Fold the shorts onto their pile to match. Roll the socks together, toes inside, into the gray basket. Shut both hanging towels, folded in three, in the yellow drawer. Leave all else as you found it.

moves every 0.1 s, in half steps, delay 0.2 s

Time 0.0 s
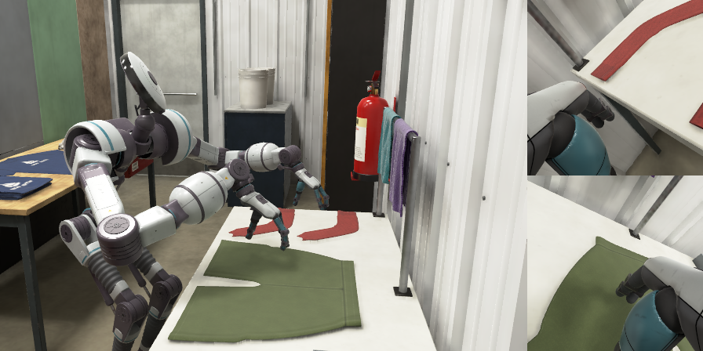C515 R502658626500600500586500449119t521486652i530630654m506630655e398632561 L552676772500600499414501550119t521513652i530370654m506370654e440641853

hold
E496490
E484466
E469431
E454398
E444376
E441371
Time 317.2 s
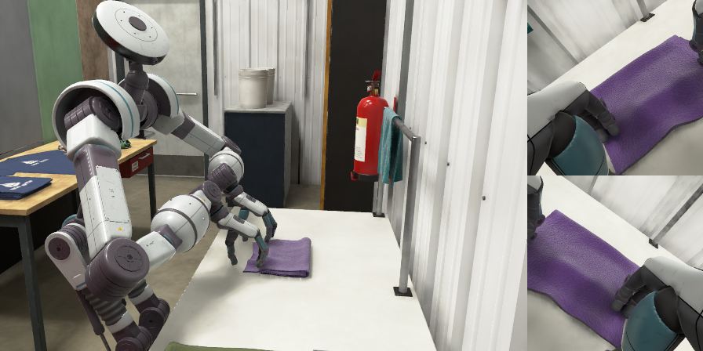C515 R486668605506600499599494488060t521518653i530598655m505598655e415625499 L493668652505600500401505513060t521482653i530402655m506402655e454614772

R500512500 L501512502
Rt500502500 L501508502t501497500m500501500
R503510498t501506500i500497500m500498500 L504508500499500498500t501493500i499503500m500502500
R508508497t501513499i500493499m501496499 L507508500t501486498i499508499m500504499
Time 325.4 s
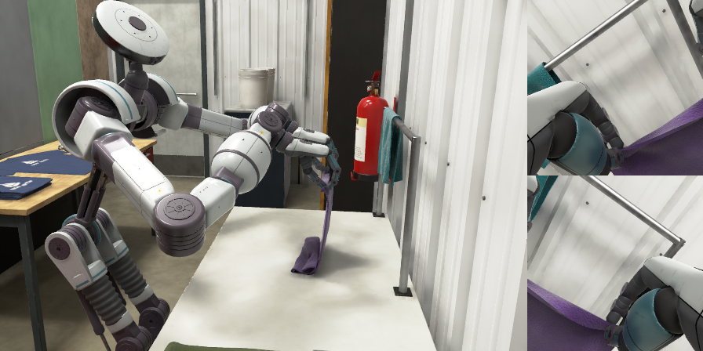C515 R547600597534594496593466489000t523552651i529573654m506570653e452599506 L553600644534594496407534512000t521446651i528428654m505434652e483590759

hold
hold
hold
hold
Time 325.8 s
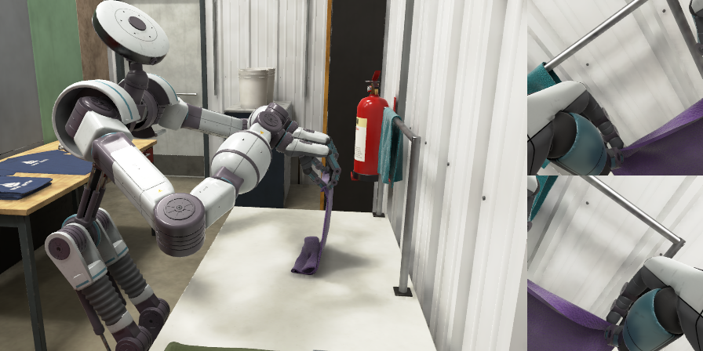C515 R547600597534594496593466489000t523552651i529573654m506570653e452599506 L553600644534594496407534512000t521446651i528428654m505434652e482590759

hold
hold
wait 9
R506486498501500497500e505488497 L507486500499500498500e506488501
R513472499e509482499 L512472500500500496500e509482499
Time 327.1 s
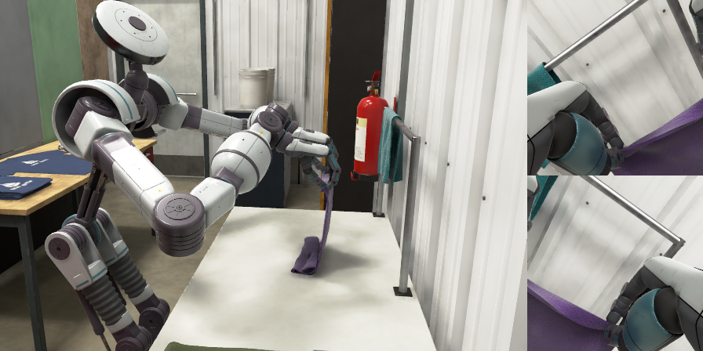C515 R547600597534594496593466489000t523552651i529573654m506570653e452599506 L553600644534594496407534512000t521446651i528428654m505434652e482590759

R517462496500500496500e513480501 L516462499
R518462498500500496500e513484506 L518462498500500496500
R519460497500500496500e515484505 L519460497500500496500
R522454498498500494500e518480505 L521454496498500494500
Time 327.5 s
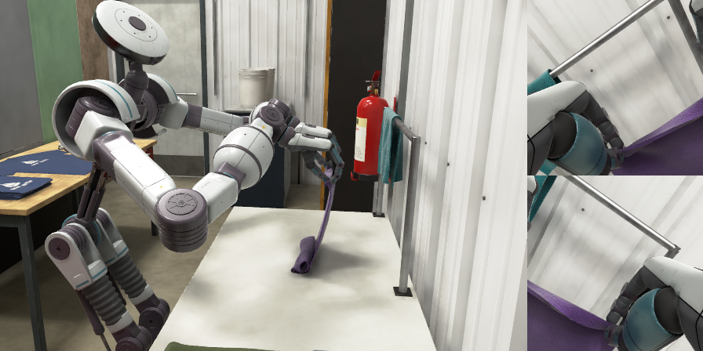C515 R549595597536593496593464489000t523552651i529573654m506570653e453597506 L555594644536593495407536512000t521446651i528428654m505434652e484587759

R522450498498500494500e518478505 L522450498498500494500
R524446497500500493500e519476507 L525446498500500493500
R527440497500500493500e519474507 L527442497500500493500
R528442496500500493500e520474509 L528442496500500493500
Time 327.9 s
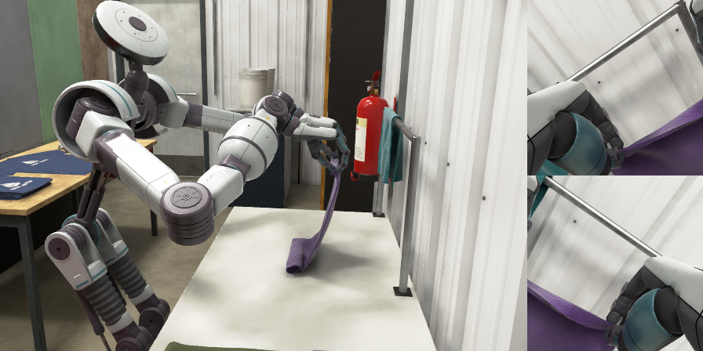C515 R554585596539592495591460489000t523552651i529573654m506570653e457593507 L560585643539592495409540511000t521446651i528428654m505434652e486584757

R532436494499500491500e521470510 L534436497499500491500
R533436496499500491500e521470510 L534434497497500492500
R533430496499500491500e522468512 L536432496497500492500
R534430497499500491500e523466514 L534430497499500491500
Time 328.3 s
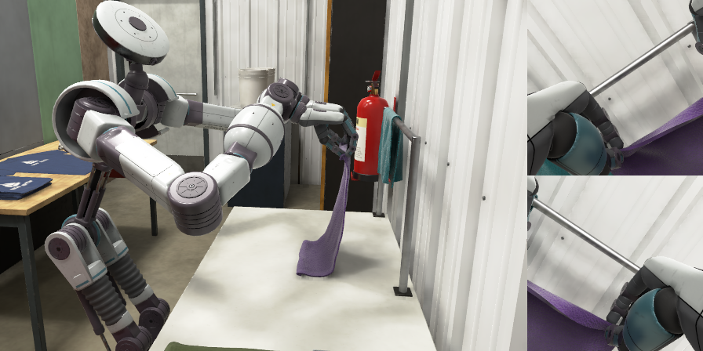C515 R560573595544590495589456489000t523552651i529573654m506570653e461587509 L566573643544590495411544511000t521446651i528428654m505434652e490579754

R534432495499500491500 L534434497499500491500
R534434495499500491500 L536432496499500491500
R534436495500500493500 L534436495500500493500
R533438496500500493500 L533438496500500493500e515468483
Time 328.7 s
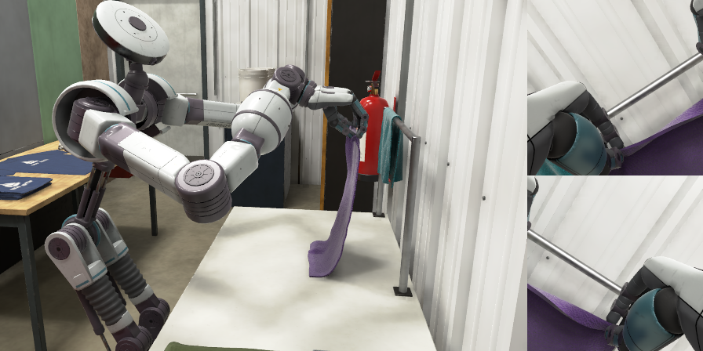C515 R567559594549587494587451490000t523552651i529573654m506570653e465581511 L573559642549587494413549511000t521446651i528428654m505434652e493573751

R532442494498500494500 L531444497498500494500e512470485
R528444496498500494500 L529446498497500492500e510474486
R527450497500500493500 L527450497
R525456498500500493500 L525456498500500493500
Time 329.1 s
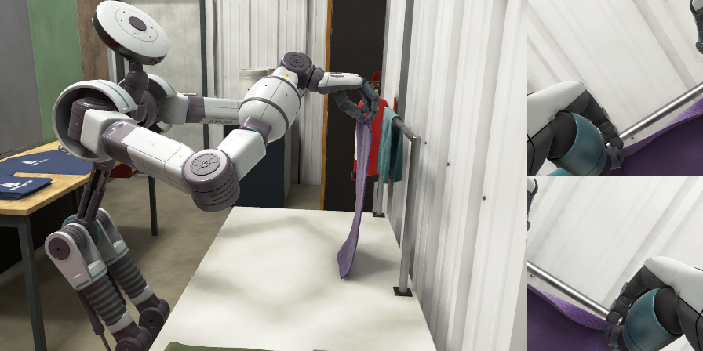C515 R574547593552585494585448490000t523552651i529573654m506570653e470575514 L580546641552585493416552511000t521446651i528428654m505434652e496567747

R524460497498500494500i500478491e510476508 L525458498
R521460496498500494500e509474506 L522460498500500496500
R519464497 L519464497500500496500
R517470496500500496500 L518470498500500496500
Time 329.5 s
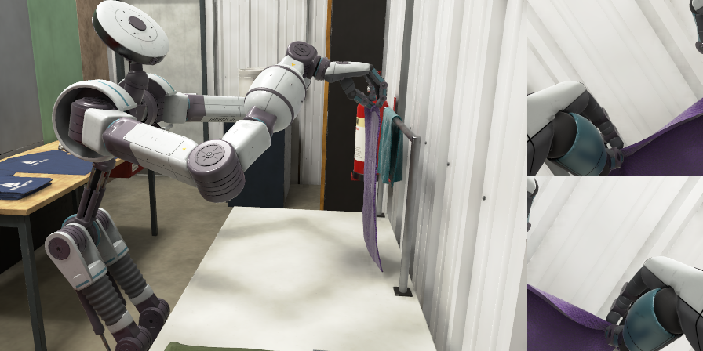C515 R579537593555583493582444490000t523552651i529574654m506570653e472570517 L585537640555583493417555511000t521446651i528428654m505434652e498563744

R512478500 L512480500
R504492500
L500500500
hold
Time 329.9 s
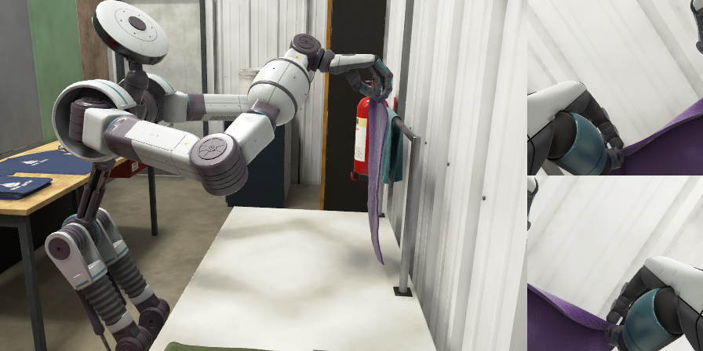C515 R582532593557582493581443490000t523552651i529574654m506570653e474566518 L588532640557582493419557510000t521446651i528428654m505434652e500560741

hold
hold
hold
hold
